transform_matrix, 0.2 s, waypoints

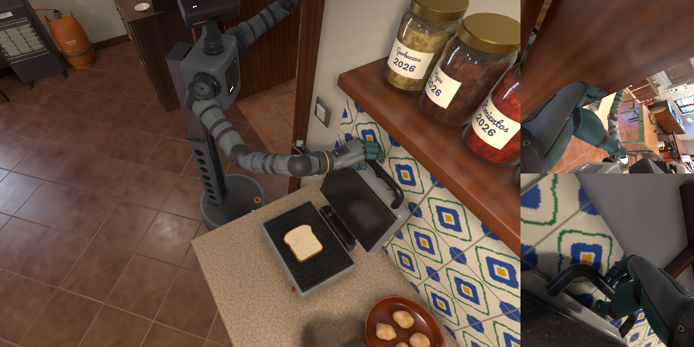R 664 -312 362, 74 26 -63, 47 46 75, 35, tips 15 22 125, 21 72 125, 4 72 125, -12 72 122, -28 75 109. L 314 108 629, -38 -91 -16, -89 32 31, 96, tips 15 12 123, 21 -106 124, 4 -106 125, -13 -107 122, -28 -104 102. Camera 550 -922 1071, -20 55 -81, 95 30 -3
right matrix: -0.483 0.474 0.736 0.664 0.847 0.465 0.257 -0.312 -0.221 0.748 -0.626 0.362; gripper: 0.035; thumb: 0.015 0.022 0.125; index: 0.021 0.072 0.125; middle: 0.004 0.072 0.125; ring: -0.012 0.072 0.122; little: -0.028 0.075 0.109
left matrix: 0.233 -0.895 -0.381 0.314 -0.266 0.318 -0.910 0.108 0.935 0.313 -0.164 0.629; gripper: 0.096; thumb: 0.015 0.012 0.123; index: 0.021 -0.106 0.124; middle: 0.004 -0.106 0.125; ring: -0.013 -0.107 0.122; little: -0.028 -0.104 0.102

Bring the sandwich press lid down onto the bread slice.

right matrix: -0.483 0.475 0.735 0.667 0.844 0.474 0.249 -0.310 -0.230 0.741 -0.630 0.359; gripper: 0.021; thumb: 0.015 0.030 0.125; index: 0.021 0.066 0.125; middle: 0.004 0.064 0.125; ring: -0.012 0.064 0.122; little: -0.028 0.068 0.109
left matrix: 0.232 -0.895 -0.381 0.314 -0.266 0.318 -0.910 0.108 0.936 0.312 -0.164 0.629
